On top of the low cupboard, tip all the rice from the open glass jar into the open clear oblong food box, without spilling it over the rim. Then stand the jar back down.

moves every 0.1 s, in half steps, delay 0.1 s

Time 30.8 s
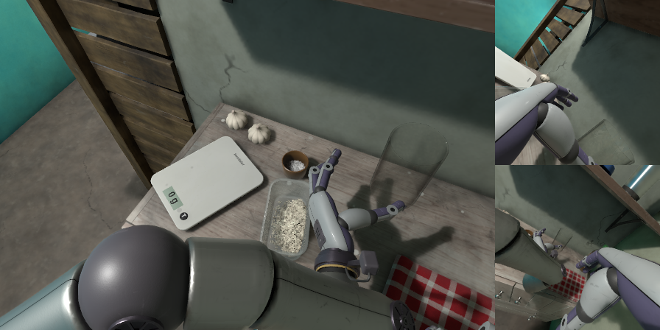C555 R526582249501600500566499575105t516488636i528615637m505616638r482616634 L542626329575514565565500424106t517516634i529381635m506380636r482380632

hold
hold
hold
hold
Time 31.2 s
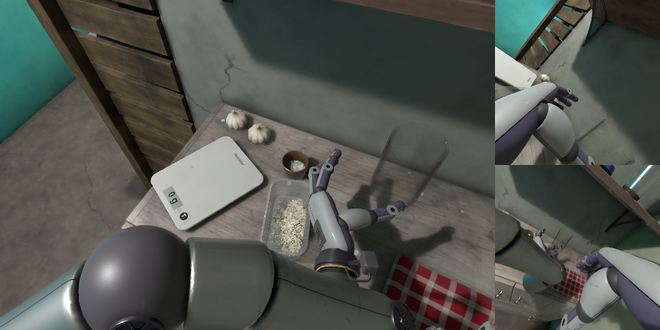C555 R526582249501600500566499575105t516488636i528615637m505616638r482616634 L542626329575514565565500424106t517516634i529381635m505380636r482380632

hold
hold
hold
hold
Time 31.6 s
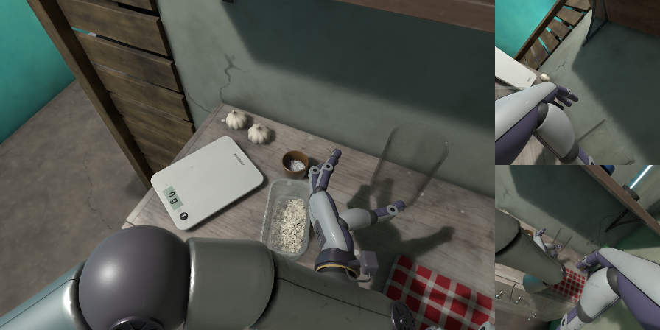C555 R526582249501600500566499575105t516488636i528615637m505616638r482616634 L542626329575514565565500424106t517516634i529381635m506380636r482380632

done
